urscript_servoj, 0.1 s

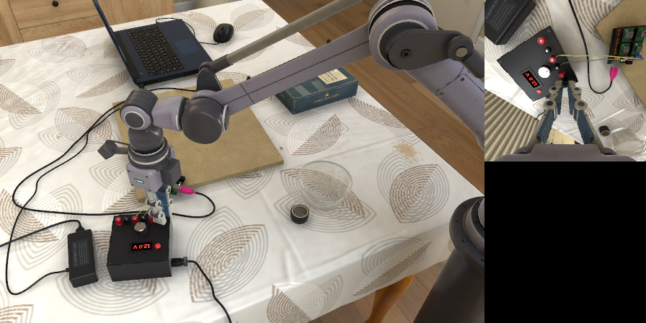R joints -11 52 122 0 90 13, 576 114 82, 0 0 -100, -4 -100 0, 9. Camera 242 555 715, 26 -68 -69, -93 -36 -1
servoj([-0.1957, 0.9029, 2.1373, -0.0007, 1.5752, 0.2335])
rq_move(233)

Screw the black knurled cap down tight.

servoj([-0.1989, 0.9044, 2.1360, 0.0004, 1.5745, 0.5537])
rq_move(239)
